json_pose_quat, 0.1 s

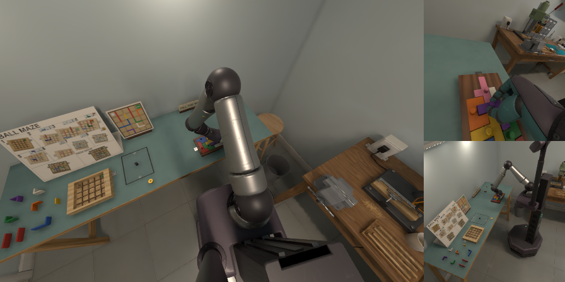R 505 1 40, 25 -13 -96, -41 -91 1, 3, tips 15 33 124, 16 56 126, 6 45 64, -10 42 57, -22 41 52. Base. Camera 11 140 789, 53 -12 -84, -21 -98 0
{"arm": {"position": [0.505, 0.001, 0.040], "rotation": [0.037, 0.968, -0.205, 0.137], "gripper": 0.003, "thumb": [0.015, 0.033, 0.124], "index": [0.016, 0.056, 0.126], "middle": [0.006, 0.045, 0.064], "ring": [-0.010, 0.042, 0.057], "little": [-0.022, 0.041, 0.052]}, "base": [0.000, 0.000, 0.000]}

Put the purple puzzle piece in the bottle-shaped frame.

{"arm": {"position": [0.505, 0.000, 0.039], "rotation": [0.029, 0.969, -0.206, 0.136], "gripper": 0.000, "thumb": [0.016, 0.040, 0.122], "index": [0.017, 0.049, 0.124], "ring": [-0.011, 0.043, 0.057], "little": [-0.021, 0.040, 0.052]}}
